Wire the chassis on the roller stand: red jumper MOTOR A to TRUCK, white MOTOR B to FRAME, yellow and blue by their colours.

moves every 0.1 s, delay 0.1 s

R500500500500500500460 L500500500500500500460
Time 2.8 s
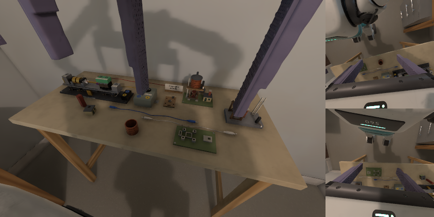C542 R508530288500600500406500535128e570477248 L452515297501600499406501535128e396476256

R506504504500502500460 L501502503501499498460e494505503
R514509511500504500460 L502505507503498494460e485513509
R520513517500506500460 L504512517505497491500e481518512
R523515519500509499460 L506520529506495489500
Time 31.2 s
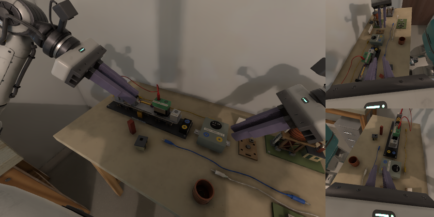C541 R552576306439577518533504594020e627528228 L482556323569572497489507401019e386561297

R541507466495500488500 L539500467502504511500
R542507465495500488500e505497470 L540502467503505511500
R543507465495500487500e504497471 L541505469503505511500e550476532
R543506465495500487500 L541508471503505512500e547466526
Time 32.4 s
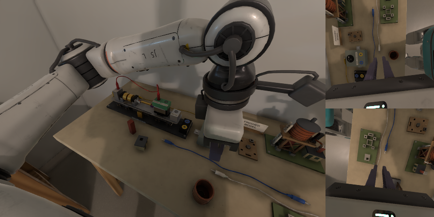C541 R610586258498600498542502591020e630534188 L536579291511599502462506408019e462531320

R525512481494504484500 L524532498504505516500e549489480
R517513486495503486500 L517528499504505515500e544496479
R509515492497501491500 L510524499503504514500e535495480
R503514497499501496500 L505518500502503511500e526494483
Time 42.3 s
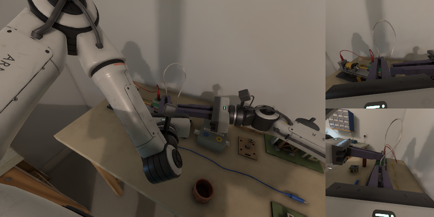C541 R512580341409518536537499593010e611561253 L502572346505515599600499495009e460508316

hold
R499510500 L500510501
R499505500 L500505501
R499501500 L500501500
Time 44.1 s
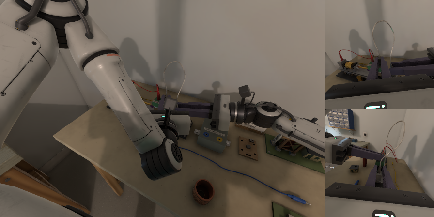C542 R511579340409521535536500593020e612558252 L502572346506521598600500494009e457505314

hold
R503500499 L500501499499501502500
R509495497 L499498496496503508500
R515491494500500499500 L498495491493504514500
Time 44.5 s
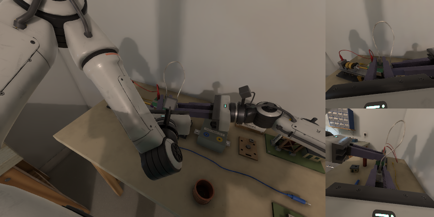C542 R512579339409522535536500593020e613557251 L502572345506522597600503493019e455503313

R517492491498499496500 L498494487491505515500
R517496489496498493500 L498494485491506515500
R517498488496498490500 L498496486491506515500
R519499486495498489500 L499499488490506514500
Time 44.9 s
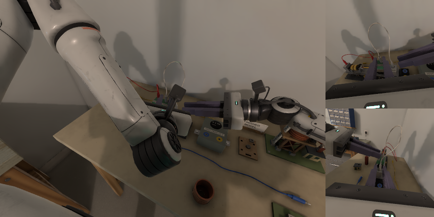C542 R519576336410528534535501594020e616552248 L502569340507534594596521485019e450497311

R521500483495498489500 L500500489490506514500
R522501482495498488500 L501502490490507514500e487488492
R523502480495498488500 L502503491490507513500e488491493
R524503480495499488500 L502504492490507513500e489494495
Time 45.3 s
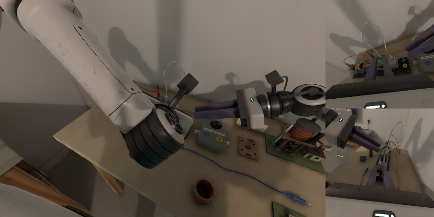C542 R528576329415545529533502594020e620540244 L501569335507550587588539471019e444491307

R524504479494499487500 L502506492490508513500
R525504478494499487500 L502506492490508513500
R525504478495499487500e504478486 L502507493490508513500
R525504477495499487500 L502507493489508512500
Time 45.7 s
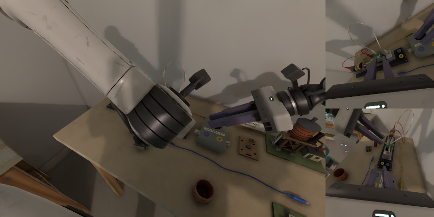C542 R540578318427564523532504595020e624528235 L502571331505565576572550453019e440489306

R525504477495499487500 L502507492489509512500
R525505477495499487500 L502507492490509512500
R524505477495499486500 L502507493490509512500
R525505477495500486500 L502507493489509512500
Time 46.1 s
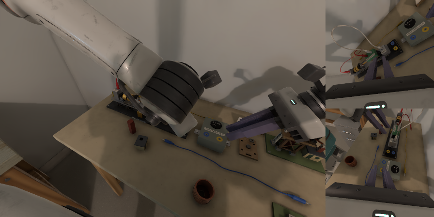C542 R551579308441579517532504595020e625522229 L503575328501577564555553436019e439490307

R524505478495501487500 L501507493490510511500
R524505478495501487500 L501508492490510511500
R524505478495500486500e499487491 L501507493490510511500
R524505478495501486500 L502507493490510511500
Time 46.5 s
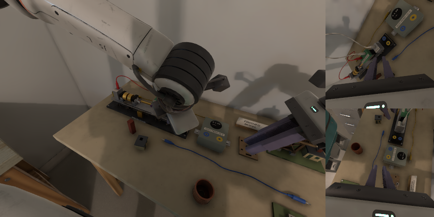C542 R561581299456589512534504594020e626520225 L504577325496585553538550422019e439492308

R523504478495501486500 L501507493490511511500
R523504479495501487500 L501507494490511511500
R522505480495502487500 L500507495491511511500
R521505481495502487500 L501507495491512510500
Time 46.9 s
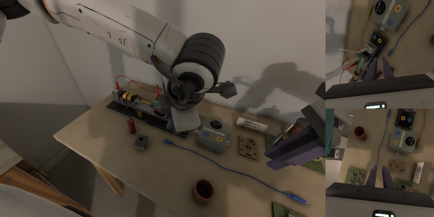C542 R573584288478597505537503593020e626515220 L504581322487591539514540410019e444496311

R520504481496502487500 L501506495491512510500
R520504483496502487500 L500506496491512511500
R518505484495502487500e496491503 L500507496491512511500
R515506486495502488500e495490505 L500508497492512510500
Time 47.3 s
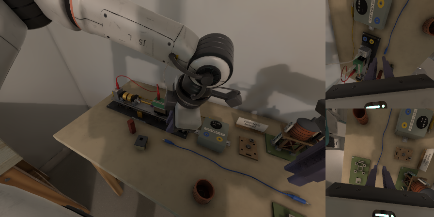C541 R580585281495600500540502592020e626514219 L505583320480593530493529405019e447498312

R513507488495503488500 L499509497492512510500
R511507490496503489500 L500509498492513510500
R508509493497502491500 L500511499493513510500
R505511495497501494500 L500512499494513510500e517508501
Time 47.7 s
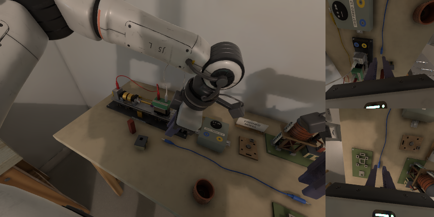C542 R586588276513599493544500590020e624510222 L505587318470593523471514405019e453503314

R503513497 L501514499494512509500e516508501
R501512499500500499500 L500513500495509507500
L500507500498505503500
L500502500
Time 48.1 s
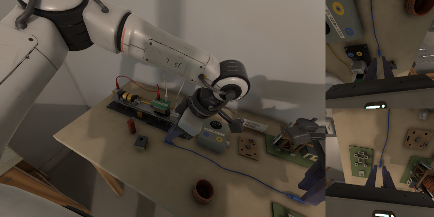C542 R588594274519598491545500589020e623511225 L505593318461590520453500411019e460507314

L500500500500500500500
R500500500
hold
hold
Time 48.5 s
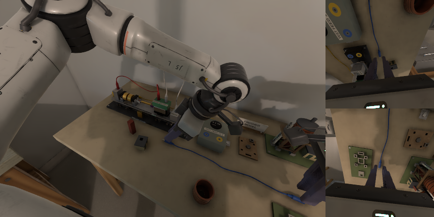C542 R588594274519598491545500589020e623511225 L505593318461590521453500412019e460507314

R500510500 L500510499
R500520500 L499519500500501500500
R500520500 L499519500
R500514500 L500514500
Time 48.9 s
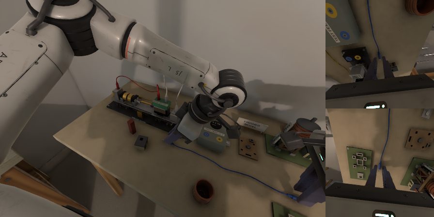C541 R588598274519598491545500589020e623513226 L504597318461590521452500412019e461509315

R500509500 L500509500
R500506500 L500506501
L500504500
hold
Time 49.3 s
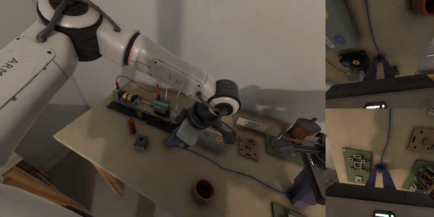C541 R588603274519598491545500589020e624514228 L504602318461590521452500412019e462512316

R500503500500500501480 L500501500500500500480
hold
hold
hold
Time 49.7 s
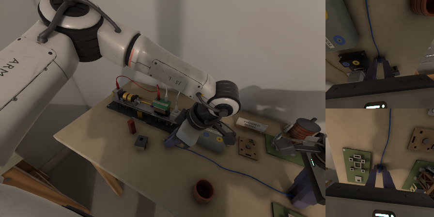C541 R588603274519598491545500589019e624515227 L504602318461590521452500412019e462512316

hold
hold
hold
hold
R499494502501499503500 L502492500506497497500
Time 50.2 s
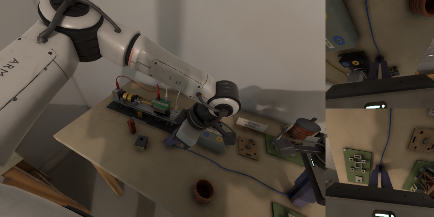C541 R588603274518598491545500589010e624515227 L504602318461590521452500412009e462512316

R497486502503497506500 L503484499513493494500
R496483501504495508500 L503481498515493493500
R496485502505495510500 L503483499515493493500
R495487504506495511500 L503485500515493492500
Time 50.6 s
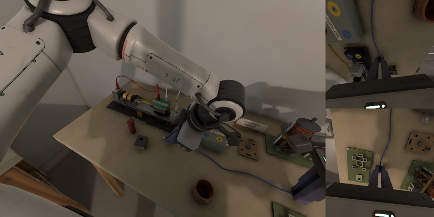C541 R587598275511599495541500591010e626515221 L505597318466588532459517410009e462506314

R494489504506495511500 L503487500515494491500
R492490504506495510500 L503489500515495491500e504483488
R491492505506495510500e503507482 L503490501515495490500
R490493505506495511500e503507483 L503491501515495489500
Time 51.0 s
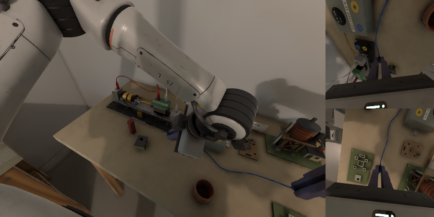C541 R584593276495600505534497594010e629520211 L507591318474583549472542414009e463499309

R489493506506496511500 L502492502514495489500
R489494507506496511500 L503493502514496489500
R488495507506496511500 L503493502514496488500
R487494507507497510500 L503493503513497487500
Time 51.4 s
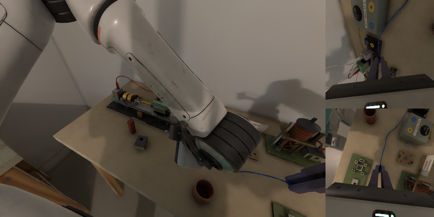C542 R579590279478597513528494596010e630523204 L508587318483574566487564424009e466494305

R486494508507497510500 L503493503513498487500
R485494508506496511500 L503493503512498486500
R485494508506497511500 L503493504512498485500
R484494508507497511500 L502493504511498485500
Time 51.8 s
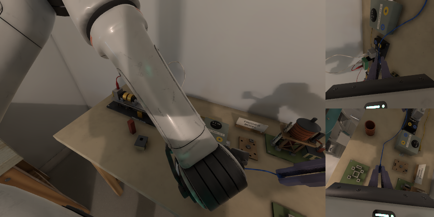C541 R573587282462590520524488596010e630527200 L509584320495562579504579439009e469492302

R484494508507497511500 L503494504511498485500
R483494509506498511500 L503494505510498485500
R482494510505498511500 L503494505509499484500
R482493510505498511500 L502494505509499483500
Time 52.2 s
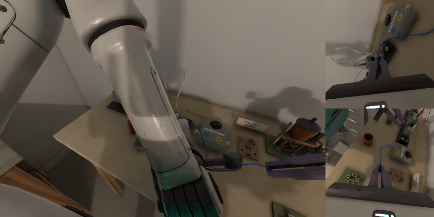C542 R565584287445579528522482596010e631530199 L511581322506546589528584454009e474493300

R482493510505499511500 L502494504508499483500
R482493510505499512500 L502494504506499483500
R481493510505499512500 L502494505505499482500
R481494510504500512500 L502495505504498482500e504507502
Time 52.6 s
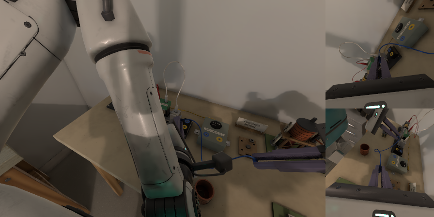C541 R558581291433568531523479595010e631532200 L511578324515535593548580463009e476496300

R481494509503501512500e500501507 L502495504503498481500e504507502
R482494509502501512500 L501495503502498481500
R483494510501501512500 L500497502500498482500e502503501
R484495510501502513500 L500498502498497482500e502498496
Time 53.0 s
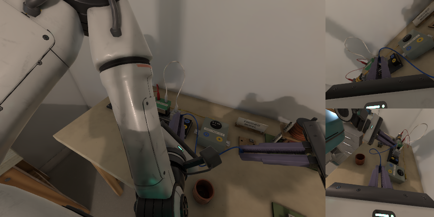C541 R549578296421551535528480594010e631533205 L512576326521524595572562468009e478499302

R485496509500503513500 L501498501497496482500
R487497508499504512500 L500499501495495483500e495500504
R488498507499504512500 L500501502493495483500e496494499
R490500505498505512500 L500502501492494484500
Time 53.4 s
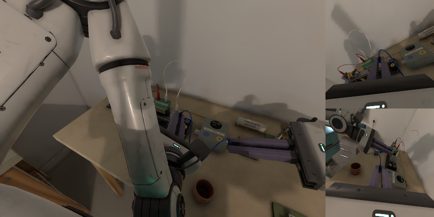C542 R542577299415536538536487592010e631537207 L512575326521524595588538470009e476498302

R493502504497505511500 L500503500491493486500
R494503504497505510500 L500505500489493487500e483502510
R496505503497505509500 L500505500489493487500e482501509
R498506500498503506500 L500507500489492488500
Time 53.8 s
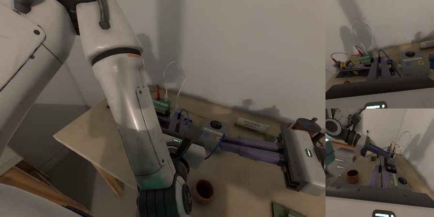C542 R539577301413524543544496590010e631541208 L512577326518533593595517475009e472498305

R499507500 L500508500489493491500
R499505500 L500506500493496495500
hold
hold
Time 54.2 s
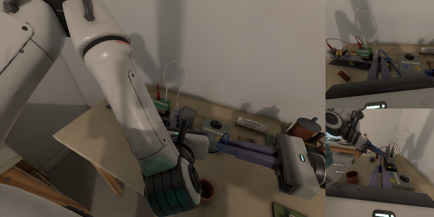C542 R539580302413521545546500589010e631544208 L512580326515544589599500484009e465500309

L500500500500500500500
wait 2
R499500514 L509501509
R497501528 L517502518
R496503533 L519505520
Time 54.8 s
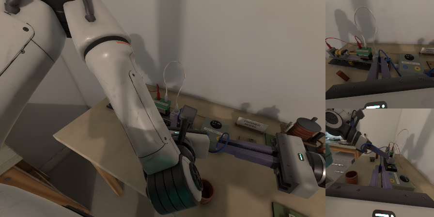C541 R538580306413521545546500589010e630544214 L515580329514544589599500484009e465501310

R497503529 L517508517
R498502524 L515510514e507506501
R498503520 L512512512
R499505511 L507510506
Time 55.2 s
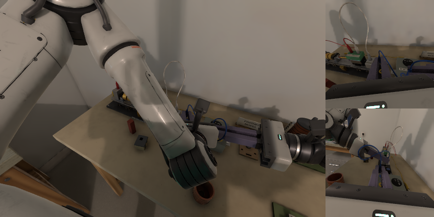C542 R537581317413521544545500589010e629546222 L522583336514544589599500484009e467503310

R500506504 L502507502
R500506500 L500505500
R500506500 L500506500
R500506500 L500507500
